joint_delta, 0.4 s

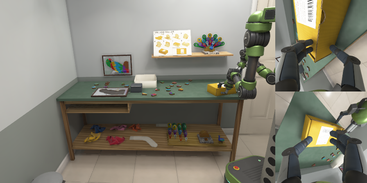R joints -8 14 114 -15 -114 -106, 534 -121 178, 4 44 -90, -36 84 40, 46, tips 0 -32 146, 12 31 147, -12 31 147. L joints -28 -3 109 -5 -97 26, 526 53 65, 77 -1 -63, -63 0 -77, 44, tips 0 32 146, 12 -29 146, -12 -29 147. Torso joints 636. Base. Camera -898 1359 703, 90 -29 -33, -32 -95 -4

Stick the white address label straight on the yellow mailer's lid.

R499499503499499500499t500500500i500500500m500500500 L516461624503410479514t500507500i500492500m500492500 B500500500
